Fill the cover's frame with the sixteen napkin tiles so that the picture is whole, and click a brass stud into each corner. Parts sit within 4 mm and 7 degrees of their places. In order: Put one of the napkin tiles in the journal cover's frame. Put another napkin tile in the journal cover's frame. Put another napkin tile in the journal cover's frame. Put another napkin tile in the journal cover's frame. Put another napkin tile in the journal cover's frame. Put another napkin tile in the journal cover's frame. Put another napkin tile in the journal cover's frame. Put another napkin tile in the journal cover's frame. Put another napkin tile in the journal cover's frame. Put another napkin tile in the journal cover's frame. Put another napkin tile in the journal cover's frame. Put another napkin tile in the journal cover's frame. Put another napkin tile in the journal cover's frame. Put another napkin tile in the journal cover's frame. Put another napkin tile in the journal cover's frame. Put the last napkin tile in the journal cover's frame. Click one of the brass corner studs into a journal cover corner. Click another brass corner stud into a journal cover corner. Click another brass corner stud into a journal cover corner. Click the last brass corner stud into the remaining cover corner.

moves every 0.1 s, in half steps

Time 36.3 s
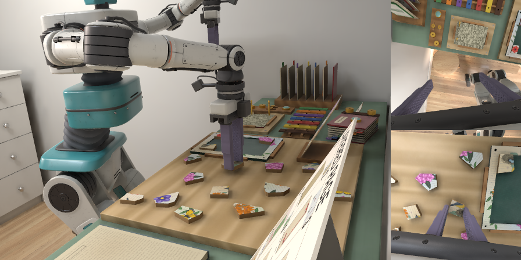C517 R516591465500600500556500583040e458511419 L516540612500600500485500401128e473501668

R496464522499534502500e508480507
R491474537499556502500e514484510
R487488550500576500500e519490514
R488496555500584500500
R488498555502586501500
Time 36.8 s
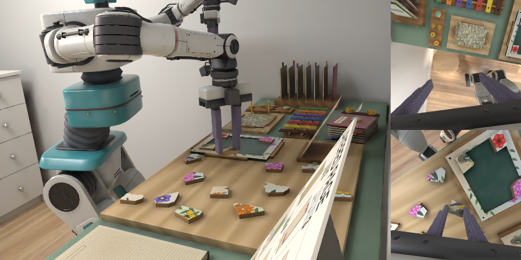C517 R514586475500600499591500540040e463507422 L515540612500600500485500401128e473500668

R486500554502586501500
R486502554500586500500
R488500555500586500500e527490527
R488500555500586500500e529490530
R488500555500588500500
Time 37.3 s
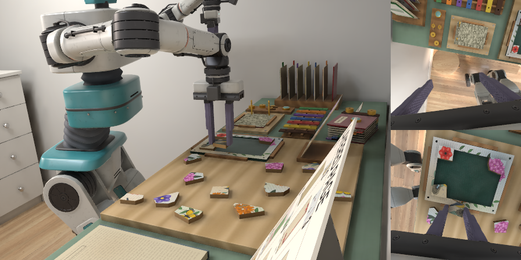C517 R510586492499600500588500452040e470506429 L516540612500600500485500401128e473500668

R488500555502588499500
R488500555502586499500
R488500555500586500500
R486500554499586502500e528490540
R486500552500584500500e526492539
